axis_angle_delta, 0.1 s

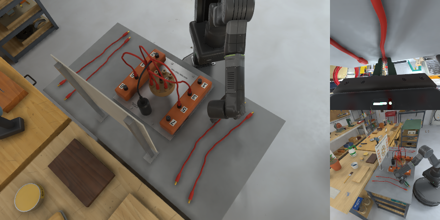R 562 -30 16, -29 65 -70, -91 -41 0, 13. Base. Camera 970 -370 981, -43 -2 -90, 17 98 -10

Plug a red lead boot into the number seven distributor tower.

position: 0.0 0.0 0.4; rotation: -0.98 0.21 -0.02 0.2; gripper: 0.0
